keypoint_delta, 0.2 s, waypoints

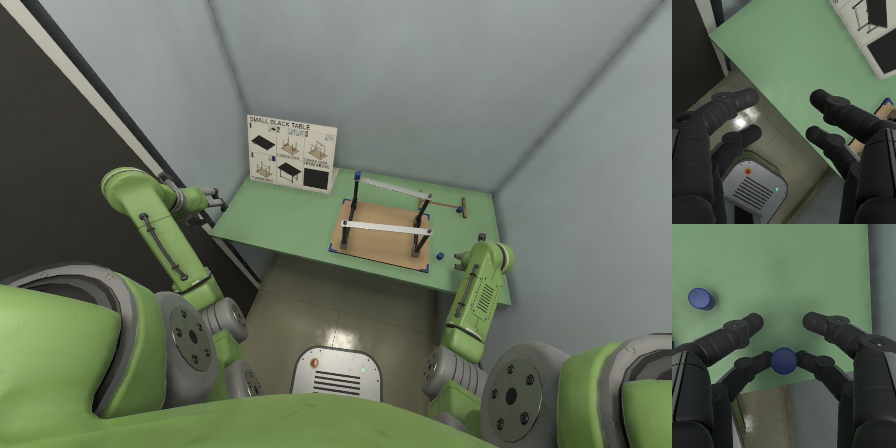R 479 741 325, 34 89 31, 92 -25 -31, 32, tips 19 -24 147, 18 23 146, -18 16 144, -18 -17 145. L -372 528 409, 1 86 50, 82 -30 49, 42, tips 19 29 147, 18 -29 147, -18 -28 147, -18 29 147. Base. Camera 830, 0 83 56, 100 0 0

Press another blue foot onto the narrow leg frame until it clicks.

R499490503492506489503498504t500500500i500500500m500485493r500516493 L500500500503499502496502498t500500500i500499500m500500500r500500500 B500500500
